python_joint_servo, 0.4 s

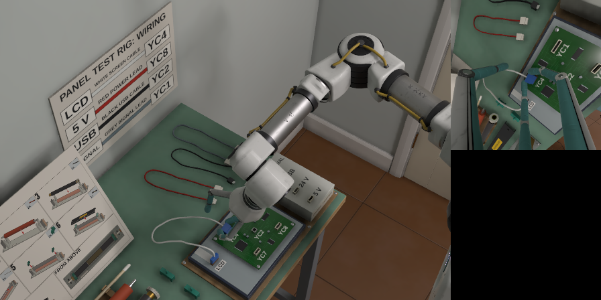R joints 91 31 -99 107 -118 80 91, 549 -52 62, 41 -6 -91, -90 17 -41, 43, tips 0 -51 199, 15 3 202, -16 5 202. Torso joints 383. Base. Camera 142 731 1437, 29 -56 -78, -89 -46 0
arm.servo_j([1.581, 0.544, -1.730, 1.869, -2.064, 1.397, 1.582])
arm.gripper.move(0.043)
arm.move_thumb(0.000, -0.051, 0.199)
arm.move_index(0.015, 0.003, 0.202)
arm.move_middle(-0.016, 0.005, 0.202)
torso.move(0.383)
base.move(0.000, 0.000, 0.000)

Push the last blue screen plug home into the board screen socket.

arm.servo_j([1.570, 0.473, -1.841, 2.069, -2.487, 1.552, 1.914])
arm.gripper.move(0.027)
arm.move_thumb(0.000, -0.052, 0.200)
arm.move_index(-0.004, 0.001, 0.196)
arm.move_middle(0.003, 0.003, 0.196)
